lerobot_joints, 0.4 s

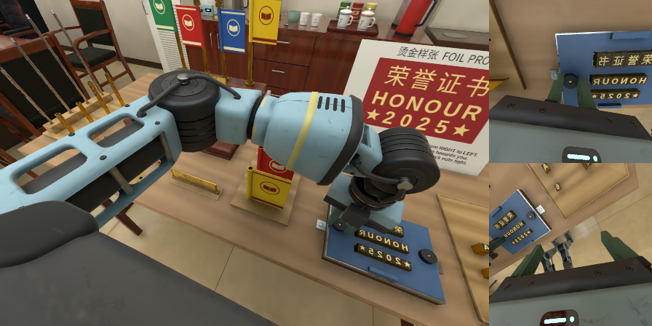R joints 155 80 -102 128 -73 102 68, 367 -366 182, 1 0 -100, -32 -95 0, 110. L joints 122 -3 -95 85 -89 85 -107, 450 -97 38, 0 0 -100, -25 -97 0, 25. Torso joints 341. Base. Head 23 49. Camera 208 30 439, 61 26 -75, 39 -92 0
{"right_j1.pos": 155.1, "right_j2.pos": 80.0, "right_j3.pos": -102.4, "right_j4.pos": 128.4, "right_j5.pos": -72.9, "right_j6.pos": 102.4, "right_j7.pos": 68.1, "right_grip.pos": 100, "left_j1.pos": 122.1, "left_j2.pos": -2.8, "left_j3.pos": -95.1, "left_j4.pos": 84.6, "left_j5.pos": -88.9, "left_j6.pos": 85.2, "left_j7.pos": -107.4, "left_grip.pos": 23, "t1.pos": 340.9, "forward.pos": 0.0, "left.pos": 0.0, "turn_left.pos": 0.0, "pan.pos": 22.8, "tilt.pos": 48.6}

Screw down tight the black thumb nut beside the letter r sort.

{"right_j1.pos": 155.1, "right_j2.pos": 80.0, "right_j3.pos": -102.4, "right_j4.pos": 128.5, "right_j5.pos": -72.9, "right_j6.pos": 102.4, "right_j7.pos": 68.1, "right_grip.pos": 100, "left_j1.pos": 122.4, "left_j2.pos": -2.8, "left_j3.pos": -95.2, "left_j4.pos": 84.6, "left_j5.pos": -88.7, "left_j6.pos": 85.0, "left_j7.pos": -155.1, "left_grip.pos": 15, "t1.pos": 341.0, "forward.pos": 0.0, "left.pos": 0.1, "turn_left.pos": 0.0, "pan.pos": 22.8, "tilt.pos": 48.6}
